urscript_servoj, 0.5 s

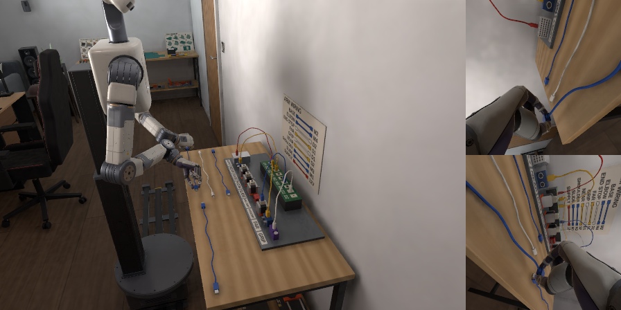R joints -15 19 -55 106 -58 -92 48, 276 -179 57, 4 -68 -73, 100 -1 7, 3, tips 14 35 124, 16 61 125, 6 44 66, -10 40 58, -21 40 53. L joints -10 27 -61 108 -51 -98 53, 275 206 57, 3 68 -74, -100 -3 -7, 4, tips 14 -32 124, 16 -59 126, 7 -44 65, -10 -41 58, -21 -40 53. Torso joints 886. Base. Camera 215 -1367 850, 18 86 -48, 97 -22 -4
servoj([-0.2659, 0.3399, -0.9607, 1.8541, -1.0097, -1.6111, 0.8307]) # right
rq_move(247) # right
set_thumb([0.014, 0.035, 0.124]) # right
set_index([0.016, 0.061, 0.125]) # right
set_middle([0.006, 0.044, 0.066]) # right
set_ring([-0.010, 0.040, 0.058]) # right
set_little([-0.021, 0.040, 0.053]) # right
servoj([-0.1717, 0.4629, -1.0662, 1.8884, -0.8832, -1.7024, 0.9278]) # left
rq_move(244) # left
set_thumb([0.014, -0.032, 0.124]) # left
set_index([0.016, -0.059, 0.126]) # left
set_middle([0.007, -0.044, 0.065]) # left
set_ring([-0.010, -0.041, 0.058]) # left
set_little([-0.021, -0.040, 0.053]) # left
set_torso([0.886])
set_base([0.000, 0.000, 0.0000])

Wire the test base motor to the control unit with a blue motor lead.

servoj([-0.2682, 0.3238, -0.8477, 1.9647, -0.9998, -1.6054, 1.0406]) # right
rq_move(255) # right
set_thumb([0.016, 0.045, 0.121]) # right
set_index([0.017, 0.051, 0.122]) # right
set_middle([0.006, 0.045, 0.063]) # right
set_ring([-0.010, 0.042, 0.056]) # right
set_little([-0.021, 0.041, 0.052]) # right
servoj([-0.1724, 0.4061, -0.9659, 1.9700, -0.9115, -1.7170, 1.1287]) # left
rq_move(255) # left
set_thumb([0.016, -0.044, 0.121]) # left
set_index([0.018, -0.047, 0.122]) # left
set_middle([0.007, -0.044, 0.063]) # left
set_ring([-0.010, -0.043, 0.056]) # left
set_little([-0.022, -0.041, 0.051]) # left
